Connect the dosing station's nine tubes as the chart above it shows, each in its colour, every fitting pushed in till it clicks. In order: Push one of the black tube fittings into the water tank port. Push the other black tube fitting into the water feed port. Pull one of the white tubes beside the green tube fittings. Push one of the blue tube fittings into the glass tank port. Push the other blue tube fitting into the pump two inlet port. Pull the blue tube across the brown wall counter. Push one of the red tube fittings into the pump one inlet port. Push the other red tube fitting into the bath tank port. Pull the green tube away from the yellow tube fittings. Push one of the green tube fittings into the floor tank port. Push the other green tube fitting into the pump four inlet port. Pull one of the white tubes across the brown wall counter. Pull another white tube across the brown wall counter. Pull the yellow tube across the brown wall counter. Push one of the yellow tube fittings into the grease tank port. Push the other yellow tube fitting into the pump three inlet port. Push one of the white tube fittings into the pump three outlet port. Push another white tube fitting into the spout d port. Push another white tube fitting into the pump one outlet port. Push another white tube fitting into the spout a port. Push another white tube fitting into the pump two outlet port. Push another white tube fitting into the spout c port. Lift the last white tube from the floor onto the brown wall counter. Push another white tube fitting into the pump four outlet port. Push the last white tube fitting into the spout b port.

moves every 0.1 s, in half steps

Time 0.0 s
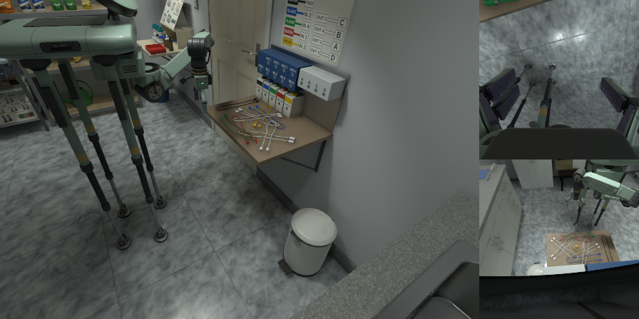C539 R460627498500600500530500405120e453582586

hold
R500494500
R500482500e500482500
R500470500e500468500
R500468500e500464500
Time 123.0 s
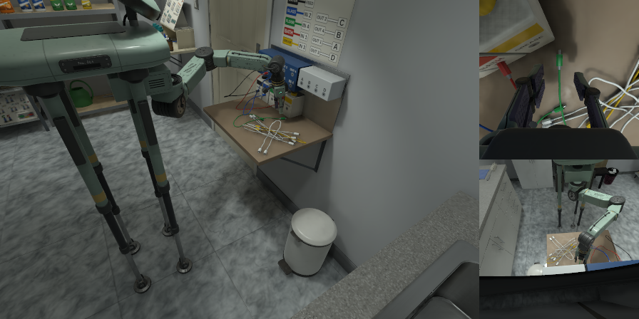C539 R558655553520597511511509401048e458598568

R501512501500500500476
R503526503
R504534504500500497500
R504536504
R504536504e503516503
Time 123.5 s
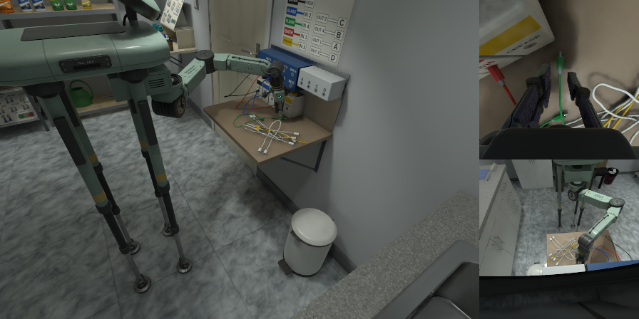C539 R558662554522597511511509401024e458601569

R507538504e504514501
R507536504e508514500
R506530503
R504518501
hold
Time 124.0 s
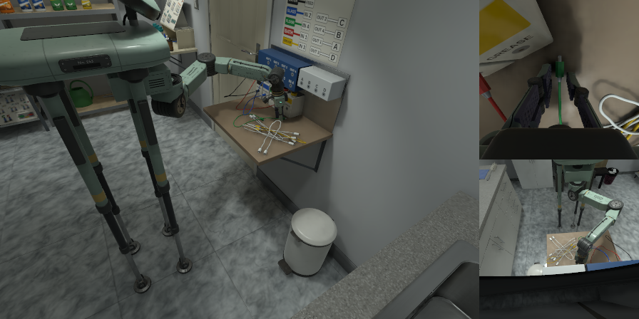C539 R560669555522597511511509401024e459605569

hold
R500502500
R500502500500500500476
hold
hold
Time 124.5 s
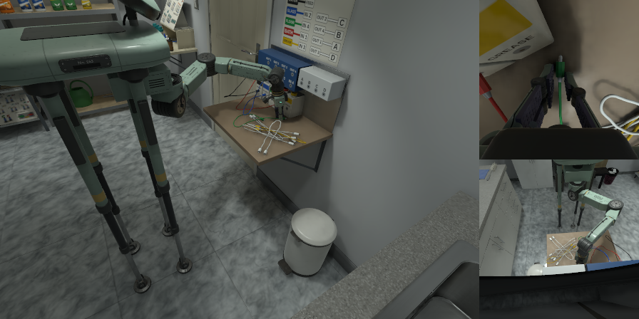C539 R560669555522597511511509401014e459605569

hold
hold
hold
hold
hold
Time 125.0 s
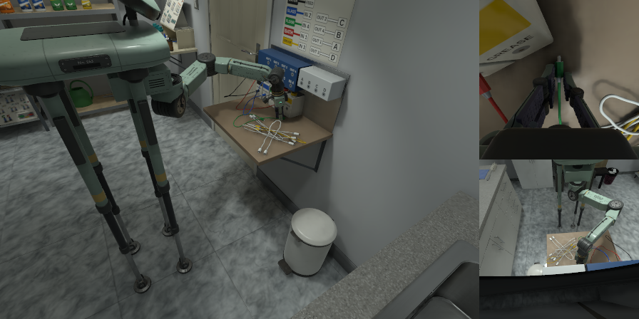C539 R560669555522597511511509401013e459605569

R493482496
R486460491
R482428490503496500500e484454496
R482408490504494501500
R487394493508488503500
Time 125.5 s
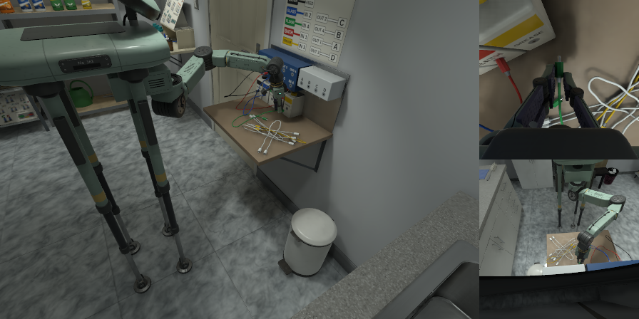C539 R556653552521597514514511402013e456597569

R494390500514482503500
R497386503517480506500e524448473
R494388506517480506500
R481394518517478506500
R464404532517478506500
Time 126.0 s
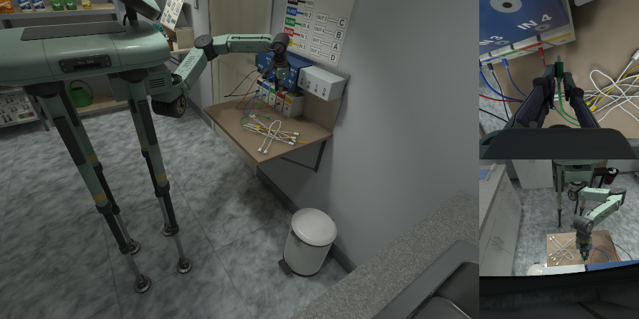C539 R553625555513594531531526409013e460583562

R440434547515478507500
R424470560515478507500
R429518559514478509500e459514521
R444556552514480509500
R471588542511484509500
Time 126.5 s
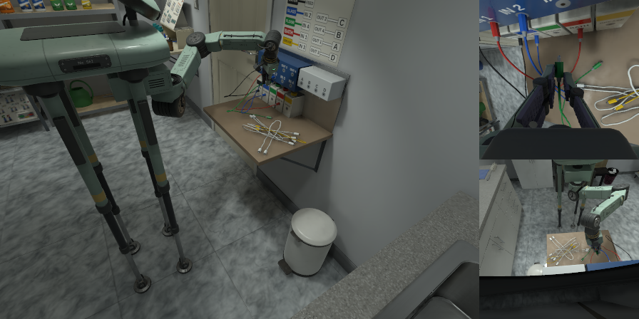C539 R537626569501590544545539420013e451581565

R490602541510488507500
R502602542e505544517
R504598550501496501500e497544517
R505592554e497548517
R509584552e500546514
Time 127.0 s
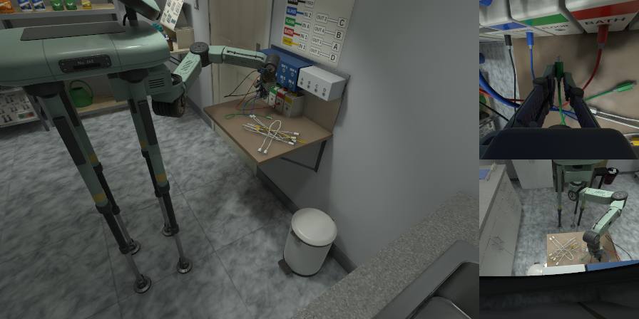C539 R538652581495588547548543423013e452593569

R518562544e507534507
R522536534
R517514517
hold
hold
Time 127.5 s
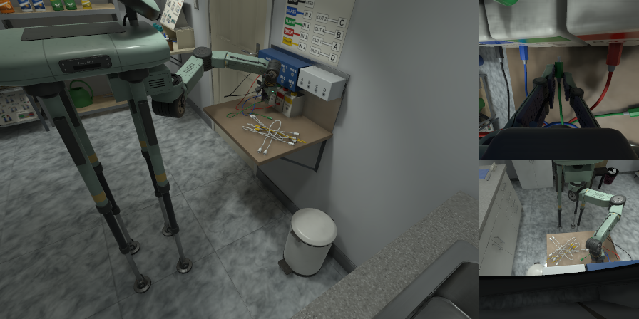C539 R541659587496588547548543423013e454598570

hold
hold
hold
R507500504
R515500510
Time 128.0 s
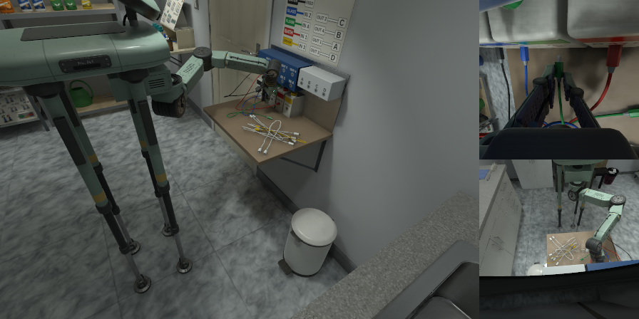C539 R542658588496588547548543423013e454598570

R517500512
R513500510
R511500509
R514500509
R517500509
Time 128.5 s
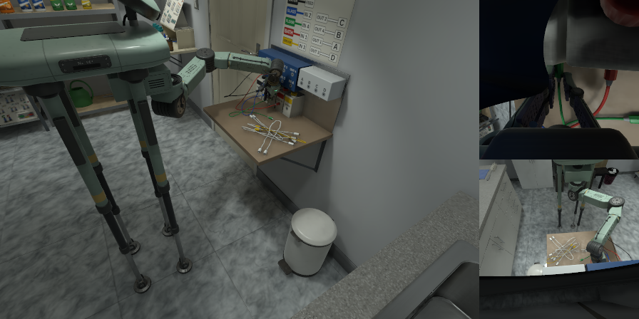C539 R545658590495589546547543423013e458599569

R517500512
R515500510501502496500
hold
hold
R503500503
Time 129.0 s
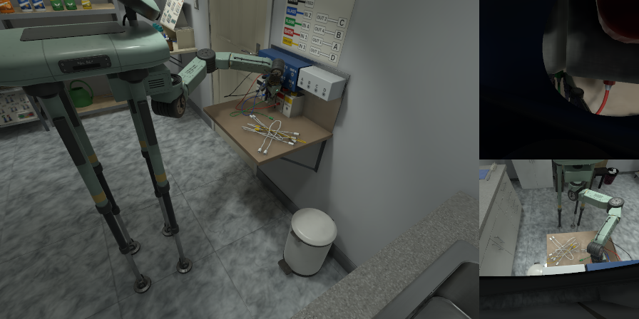C539 R546658590495589546548543423013e459600568

R497500500
hold
R499498499
R499498499
hold
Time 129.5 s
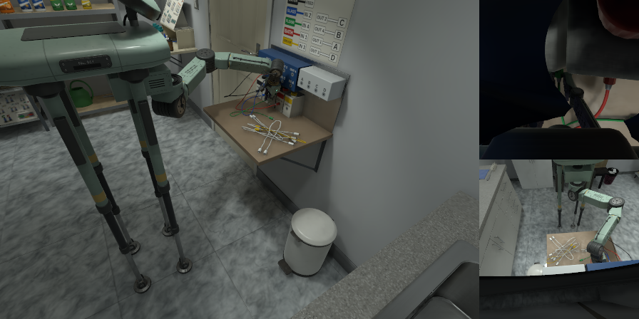C539 R546659590497588547548542423013e458600569

R499498499500500500514
R500498500500500500511
hold
hold
hold
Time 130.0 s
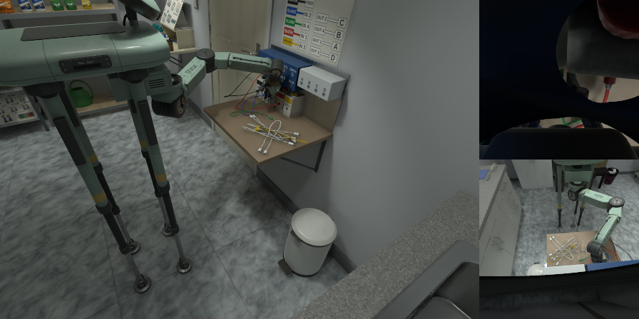C539 R546658590497588547548542423024e458600569

hold
R496486490e500484497
R492470477
R489454469
R486446463
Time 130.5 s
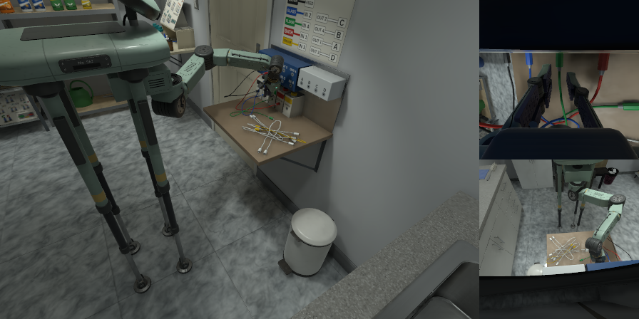C539 R544651585497588547548542423024e457596568

R485434453
R482424445e493454487
R480416442e490448484
R481412446499502501524e492450483
R488420462492520500500e475468494
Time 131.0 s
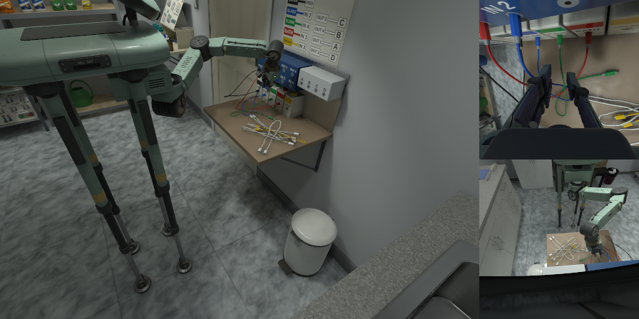C539 R540631572498589546546542422025e454585565

R495430474484542498500e462484504
R503438477480552500500e466496508
R513448473480554503500e483502505
R522476462479556504500e501516507
R525512456480554505500e510532510
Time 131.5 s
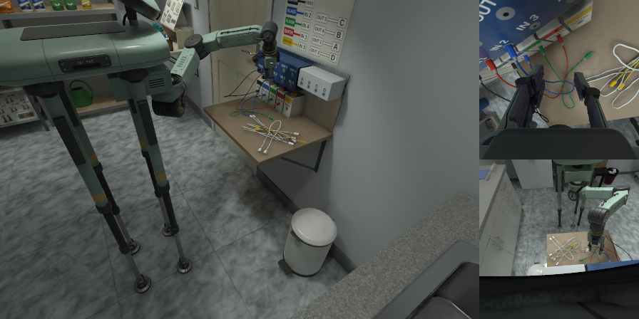C539 R542619564515595527503527404048e448584567

R522542465482556507500e511544514
R514560478483554508500
R506568489483556511500
R500568494483554511500
R500570497486556514500e510550510
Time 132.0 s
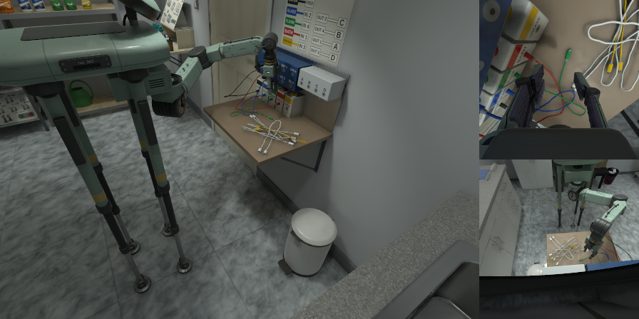C539 R544635559513599504454510412048e450598571

R499572499487554515500e518542504
R500572497490544513500
R499574499494532508500
R501564499499516504500
R501548499
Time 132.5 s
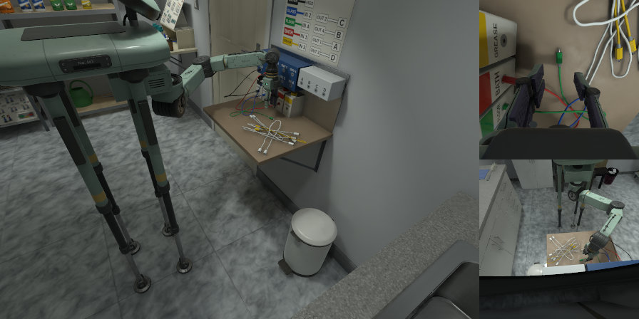C539 R545653559505600496430500429048e454609572

R501526499
hold
hold
hold
R500500500
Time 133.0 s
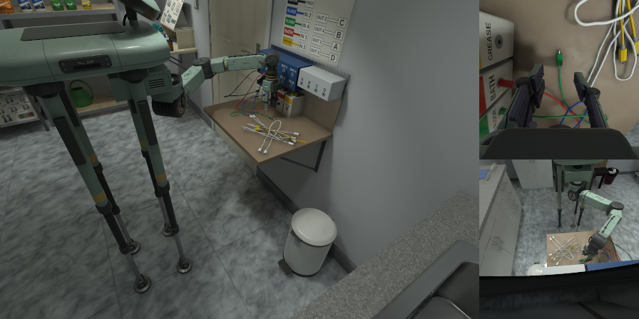C539 R545655559505600496430500428048e454611572

R500508500500500500476
R500520500499496499500e499504501
R500530500499494499500
R500534500499494499500
R501538499499496499500
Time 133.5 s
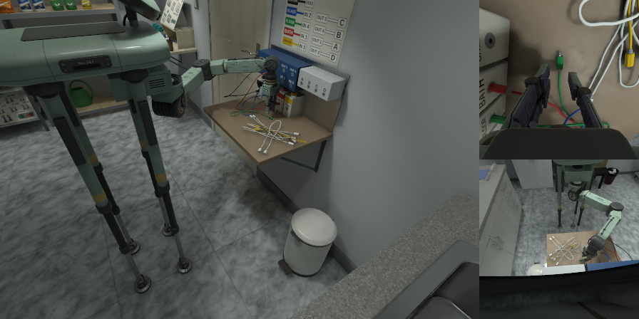C539 R545661558506600495433500426025e453613572

R501540499
R501540499
R501536499
R503526500
hold
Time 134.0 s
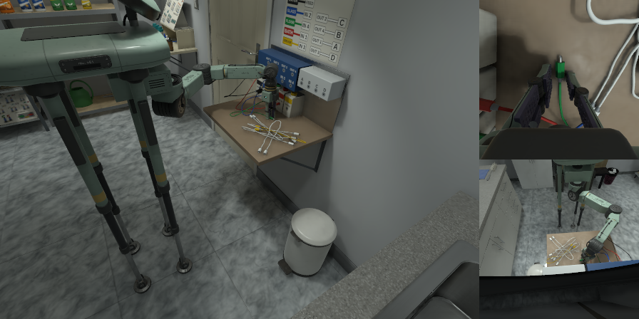C539 R545669558506600495433500426023e453618573

hold
R500504500500500500476
hold
hold
hold
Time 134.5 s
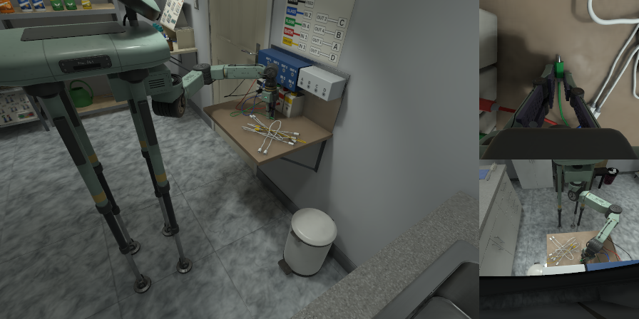C539 R545669558506600496433501426013e453618573

hold
hold
hold
hold
R499482499e497482500
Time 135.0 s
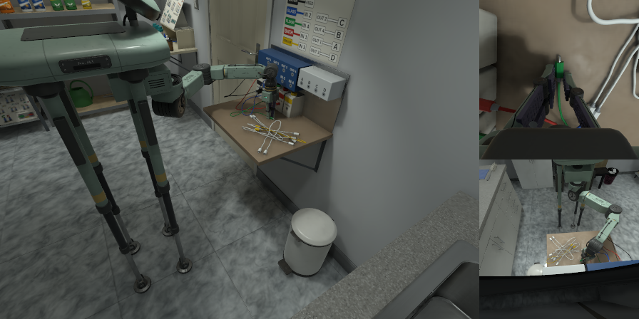C539 R545669558506600495433501426012e452619573

R497458500
R499432501500492500500
R501422499500482500500
R503430494500468500500
R503444494500456500500e509462494
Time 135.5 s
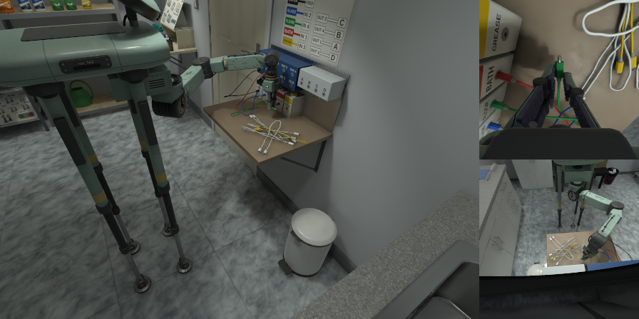C539 R545653558507600496446501416012e453610572

R504452496499450501500e507458493
R506450494499448501500e509460492
R504452493500448500500
R504452493501448501500
R504452493501448501500
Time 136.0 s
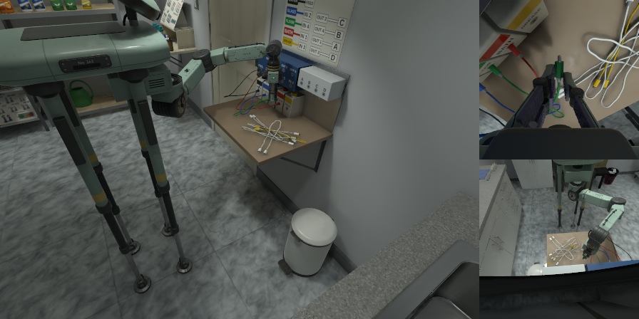C539 R546640556507600500491500400012e455601570

R507452493500448500500
R506452494500446500500e510464487
R506452494500448500500e510460485
R506452494500448500500e512460483
R510454496500450500500e516464482
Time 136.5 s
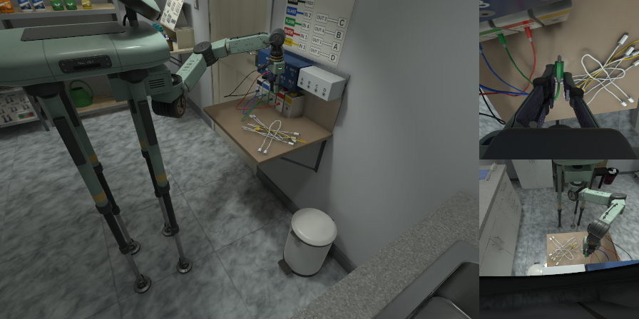C539 R548627555506600503538500407012e458591566

R530464505500460500500
R551478515500472500500
R553498520500486500500
R542510520500494500500
R524510513
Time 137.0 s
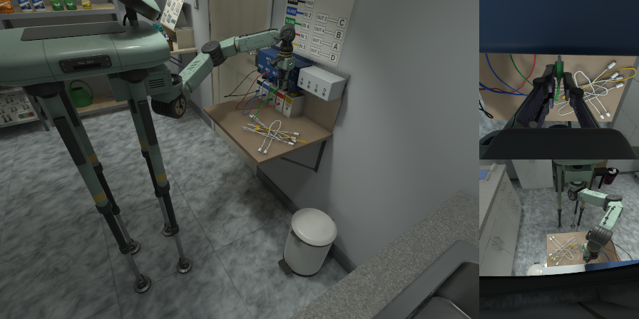C539 R559625558505600503554500416012e469589561

hold
hold
hold
hold
hold
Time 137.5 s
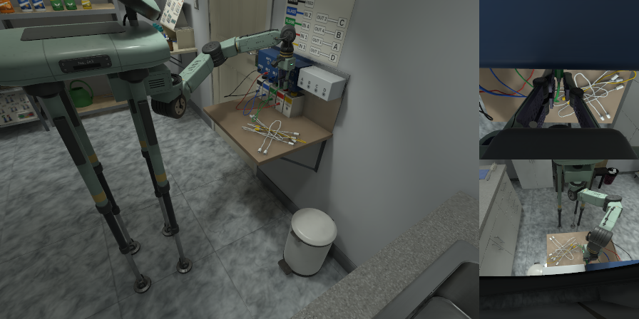C539 R559625559506600504554500416012e469589560

R504500504500502500500
R510500510
R513500510500502500500
R514500509
R514500509
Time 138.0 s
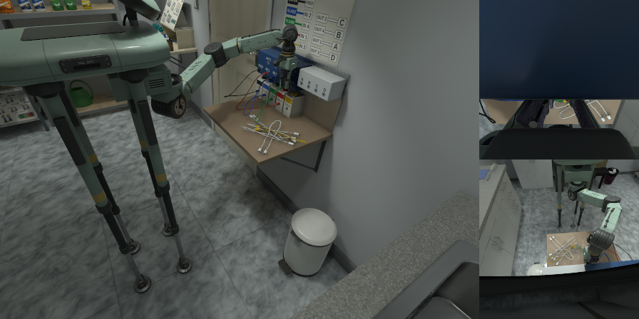C539 R562625561506600503552500415012e472590559

R514500509
R515502510
R517502512
R515502510
Re501492496
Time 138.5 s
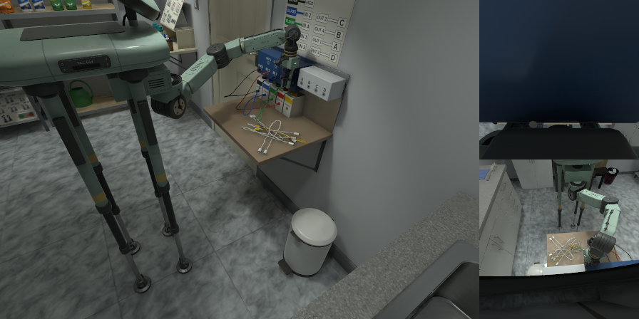C539 R564625562504600503552500415012e475590557

R508502506503500497500
hold
hold
R503502503
R497502500
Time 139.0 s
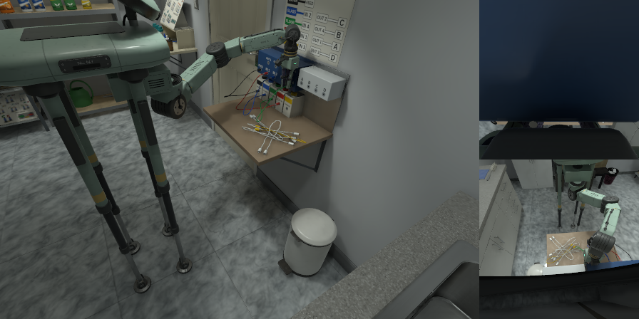C539 R564625562505600504552501415012e475589557

R496502499
hold
hold
R499500499499500501514
R500500500499500501511
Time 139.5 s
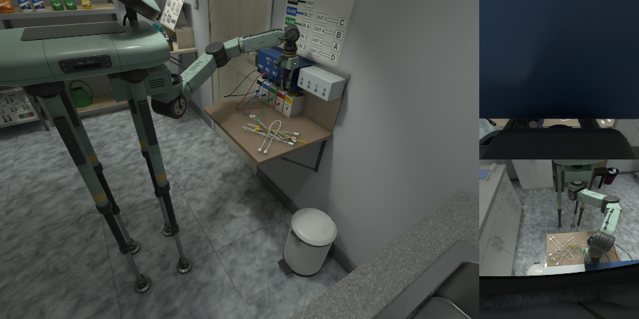C539 R564625562506600504552500415014e473589558

hold
hold
hold
hold
hold
